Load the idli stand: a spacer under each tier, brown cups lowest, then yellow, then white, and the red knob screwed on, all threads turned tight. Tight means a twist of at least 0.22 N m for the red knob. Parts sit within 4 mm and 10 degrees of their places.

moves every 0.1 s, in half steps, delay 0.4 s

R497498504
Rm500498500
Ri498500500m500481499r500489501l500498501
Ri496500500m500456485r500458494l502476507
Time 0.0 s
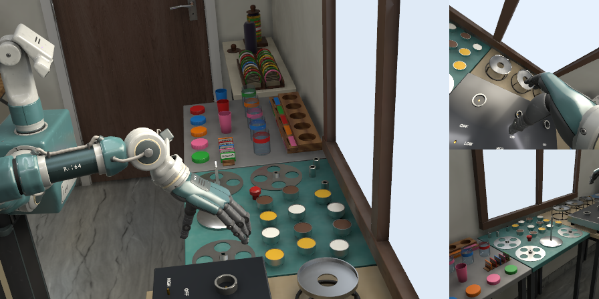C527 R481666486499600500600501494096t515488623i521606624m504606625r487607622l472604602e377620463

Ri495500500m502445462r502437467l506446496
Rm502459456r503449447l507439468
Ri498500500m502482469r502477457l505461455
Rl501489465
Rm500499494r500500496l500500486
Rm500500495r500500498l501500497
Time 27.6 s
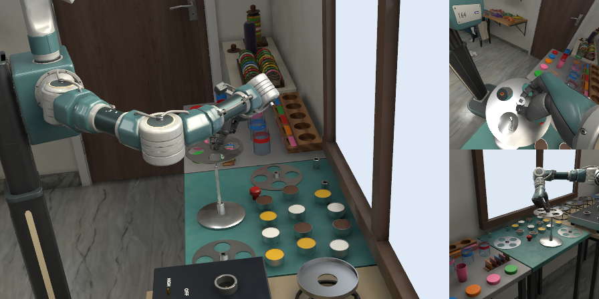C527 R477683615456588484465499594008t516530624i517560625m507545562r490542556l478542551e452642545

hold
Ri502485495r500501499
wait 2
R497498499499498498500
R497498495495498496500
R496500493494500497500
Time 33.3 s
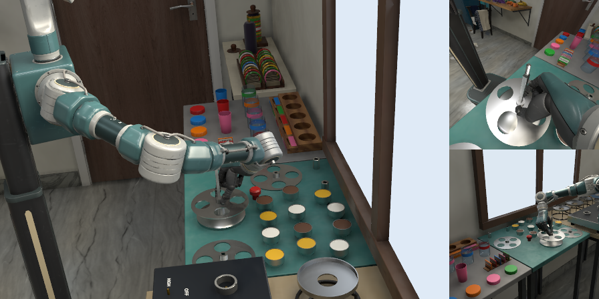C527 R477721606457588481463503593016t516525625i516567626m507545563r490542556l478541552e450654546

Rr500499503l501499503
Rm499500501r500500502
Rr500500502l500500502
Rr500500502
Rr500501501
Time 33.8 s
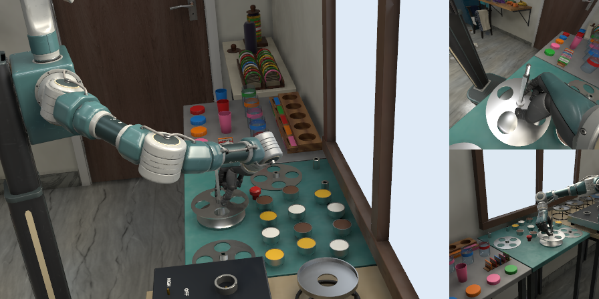C527 R477721606457588481463503593020t515522625i515571626m507543573r490539563l479539558e450654546

Rr500501501
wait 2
R507484505503500501500
R523468509505502502500t500498500i500502500
R548456513508516494500t500493500i500507500e511484508
R569460516507532483500t500487500i500512500
R584472514505546475500i500511500
R589490514505552470500
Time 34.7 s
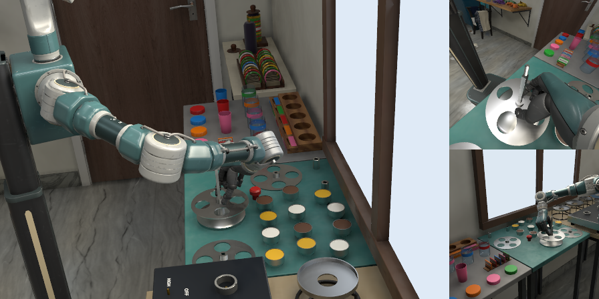C527 R478719606457588482464502593020t515522625i515572626m506543574r490540566l478539560e450654546

R585510512502552470500
R578522511501548472500
R557528509499534480500
R535526506498522488500
R515518503498510492500e502502504
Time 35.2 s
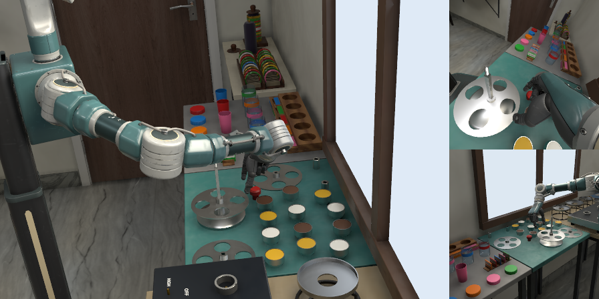C527 R498713610470595498495500600039t515509625i515585626m506543574r490540566l478539560e451651545

R505508502500506496500e504498503
hold
hold
R496500502
hold
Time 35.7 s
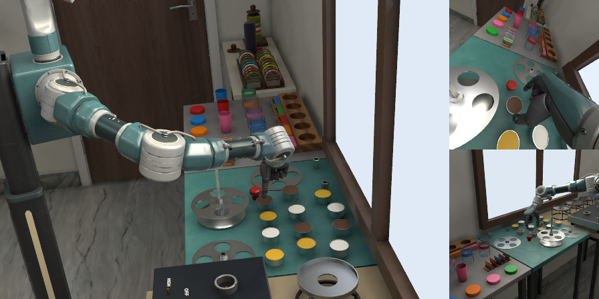C527 R510719612482598503517500598040t515509625i515585626m506543574r490540566l478539560e450652545

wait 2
R494514501499500498500
R491530500
R490540498499498498500
R493538499t500504500i500499500
R492532502t500506500i500497500
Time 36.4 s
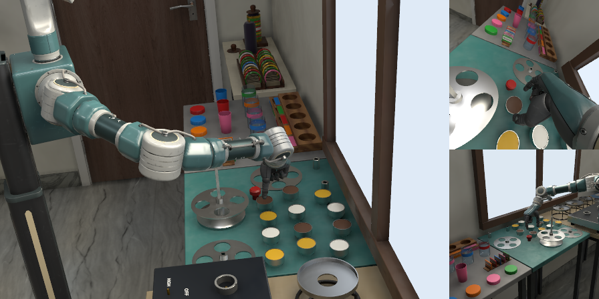C527 R510720612482598503518500598040t515509625i515585626m506543574r490540566l478539560e450652545

R495522503
R496510502t500504500i500497500
Rt500503500i500496500
Rt500503500
Rt500503500i500495500
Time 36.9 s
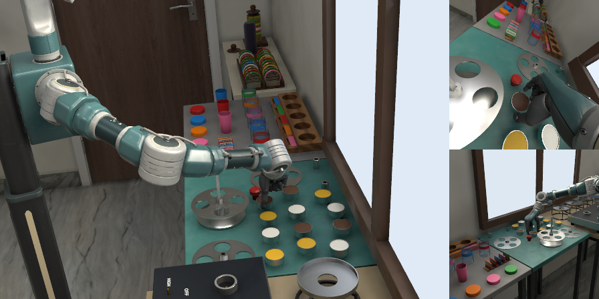C527 R508729612483598503517500598035t515513625i515583626m506543574r490540566l478539560e450655546

Rt500504500i500495500
Rt500500499i500499500
Rt500504499i500495499r500500499l500500499
Rt501509498i501491498m501500497r500500497l501500497
Rt501512499i501488498
R496488502m500500497r500500497l501501497
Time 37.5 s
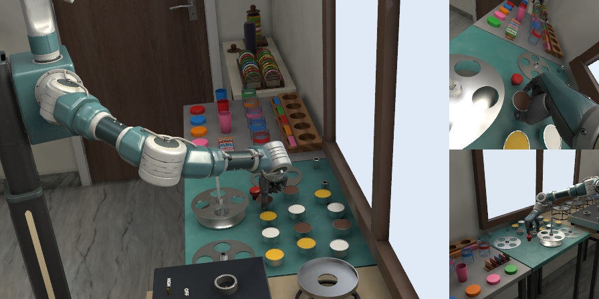C527 R508730612483599503517500598028t515517625i515578626m506543574r490540566l478539560e450656546

R496470500t501512498m500500497r500500497l501501497
R493444499502500499500i501489498m500500497r500500497
R485422497m500500497r500500497l500500498
R470416495i501488498m500500497r500500497l500500498e480460466
R455424492500502500500
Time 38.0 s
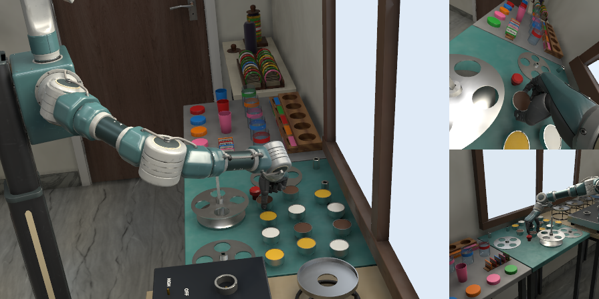C527 R508729612483599503517500598027t515518624i515576625m507543571r490540563l479539557e450656546

R442452488m500500497r500501498l500501498
R430484483
R435510484
R451522489m500501498r499501499l500501499
R473520496
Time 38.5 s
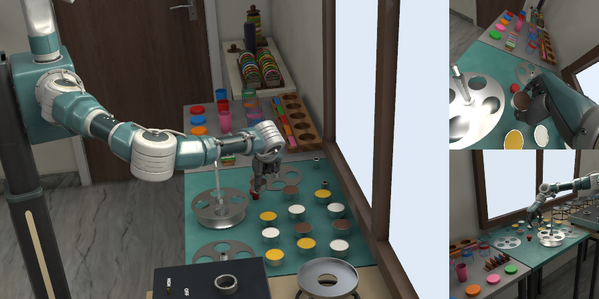C527 R503712611484599503518500598027t515518624i515576625m506543566r491540559l479540553e445648539

R486514498
Rm500501500r500501499
hold
hold
hold
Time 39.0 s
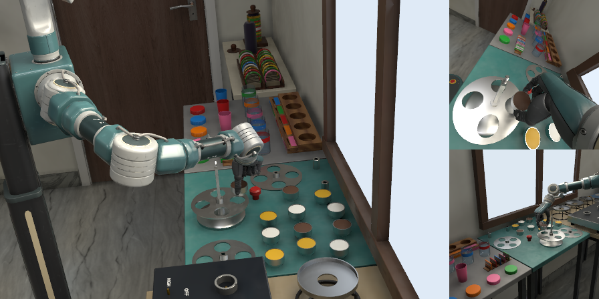C527 R491713607484599503518500598027t515518624i515576625m506544563r490541557l478541551e437646531

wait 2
R496502502
R494504501498500501500
R494508501
R494510501
R494510501
R494510501
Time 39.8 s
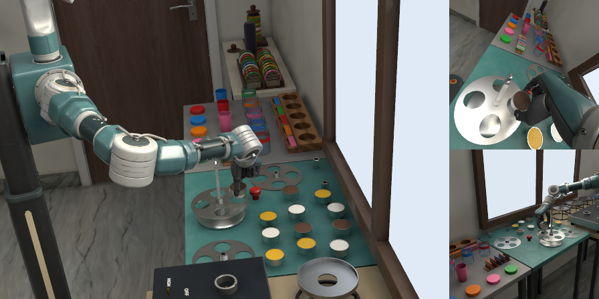C527 R490714607483599503518500598027t515518624i515576625m506545563r490542556l478542551e437646530

R496510500
R496510500
R498510501
R496510502
R497510504
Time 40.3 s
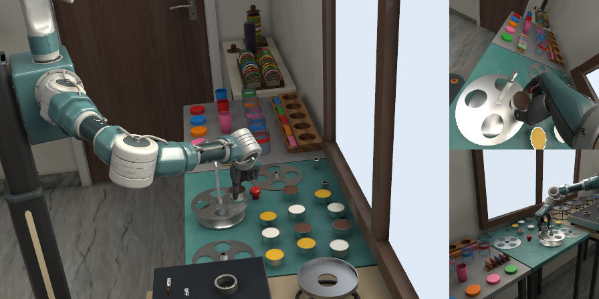C527 R489717607483598503518500598027t515518624i515576625m506545563r490542556l478542551e437647531

R497508504
R497506504t500506499i501494499
Rt500499500i500499500
Ri500501500
Rt500499500i500502500
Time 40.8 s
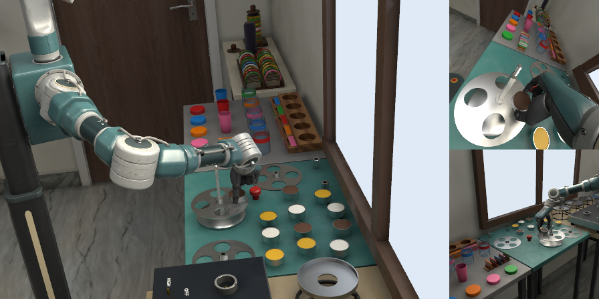C527 R489720607483598503518500598027t515518624i515576625m506545563r490542556l478542551e437648531

Rt500499500i500502500
Rt500497500i500503500
Rt500494500i500505500m500499504r500500503l500499501
Rm500500506r500499504l500498505
Rm500500506r500497505l500499504
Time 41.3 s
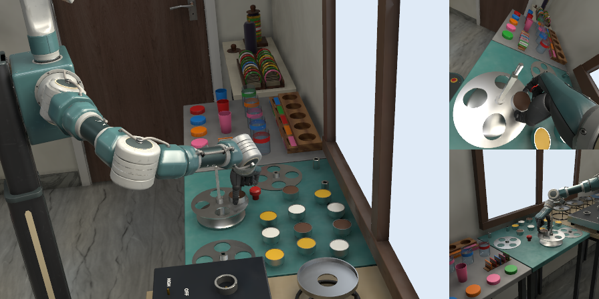C527 R489721607483598503518500598031t515516624i515578625m506545563r490542556l478542551e438648531

Rm500500506r500499505l500499503
Rm500499505r500499504l500500502
Rm500499504r500501503
Rr500500502l501500502
Rr500500502
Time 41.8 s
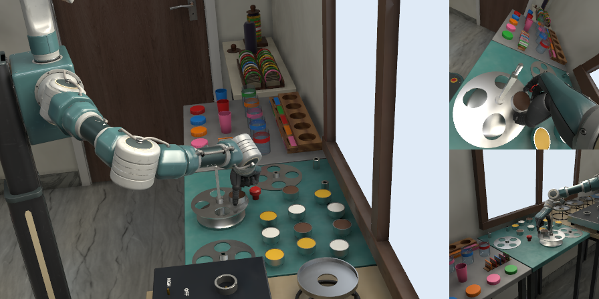C527 R489721607483598503518500598039t515510624i515583625m506545569r490540561l478540555e437648531

Rl500500502
Rl500500502
hold
R499496503
R502482504
R512468505502498499500t500499500i500501500
R532458513500492491500
R553458524500482482500e533494528
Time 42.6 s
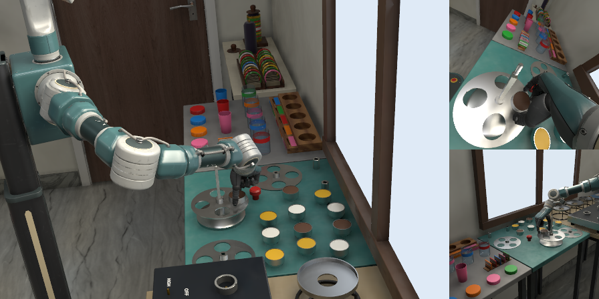C527 R489721607483598503518500598039t515510624i515583625m506544574r490540566l478540559e437648531

R573468536498470470500
R585486541498462462500
R586504543500458457500
R585514541505458457500
R579522538506462461500
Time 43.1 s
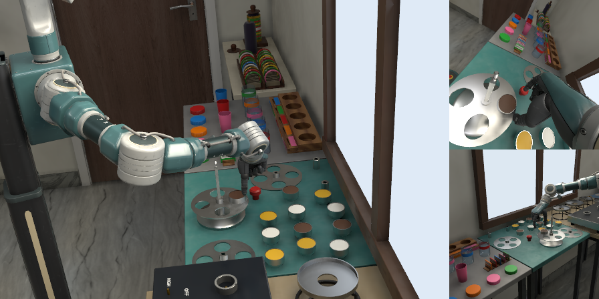C527 R497713610490600502510499599040t515509624i515584625m506544574r490540566l478540560e441648534

R572526534506468465500
R551526525505476475500e524522546
R532522515503486485500
R514512506503494492500
R505506504
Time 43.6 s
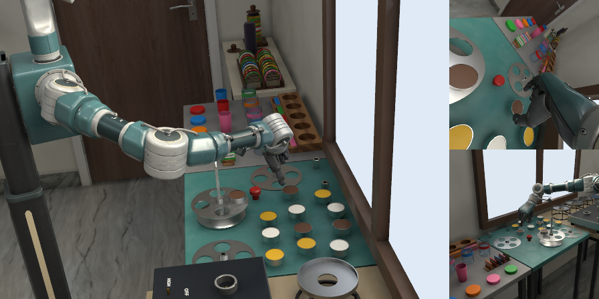C527 R520715620523597507476499597040t515509624i515584625m506544574r490540566l478540560e452653548

R499500503501498497500
hold
hold
hold
hold
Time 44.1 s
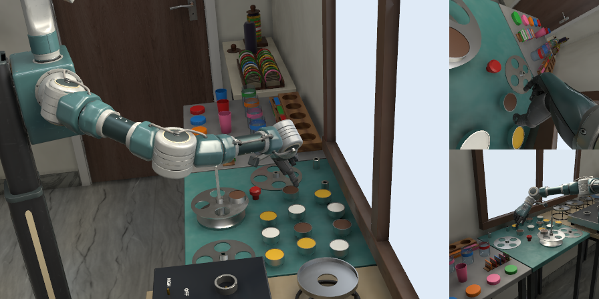C527 R527720623532594512467499594040t515509624i515584625m506544574r490540566l478540560e456656555

R496514500
R496530500497502499500
R496540500
R497538499t500503500i500497500
R496532500t500505500i500495500
R496522502i500495500
R496510502t500504500i500495500
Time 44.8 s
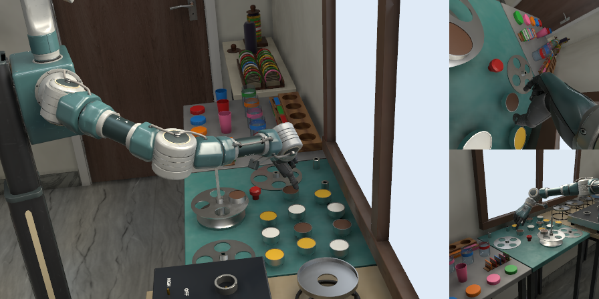C527 R527723623532594512466500594040t515509624i515584625m506544574r490540566l478540560e455658555

R498502501t500504500i500495500
Ri500495500
Rt500504500i500496500
Rt500502500i500498500
Rt501507499i501494499m500500498r500500498l501500498
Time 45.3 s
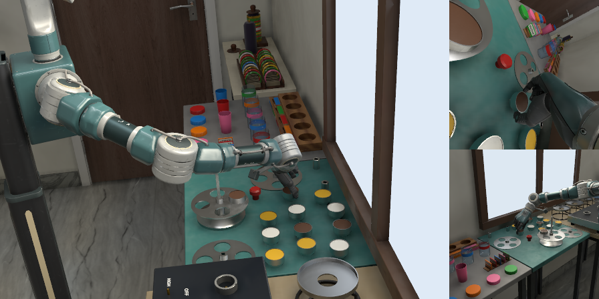C527 R527730623532594511467500594032t515514624i515579625m506544574r490540566l478540560e455661557

Rt501511499i501490499m500500497r500500497
Ri501489499m500500497l501500497
Rt501512498i501488498m500500497r500500497
R495490503m500500497r500500497l500500498
R490474507i501488498m500500497r500500497l500500498
R479454520m500500497r500500497l500500498
R462440536e495470478
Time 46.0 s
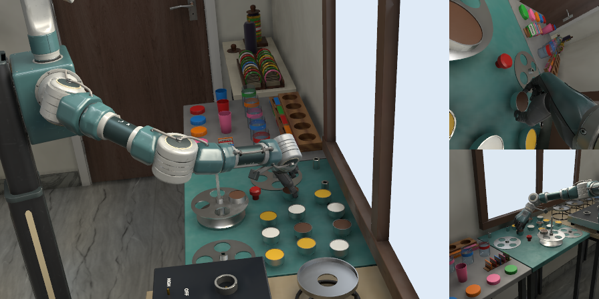C527 R527730623532594511467500594028t515517624i515575626m506544571r490540563l479540557e455661557

R442432549501500502500m500500497r500501497l500501498e496462475
R424424558
R411424558
R401426552t500512499m500501498r499501499l500501498
R394428540
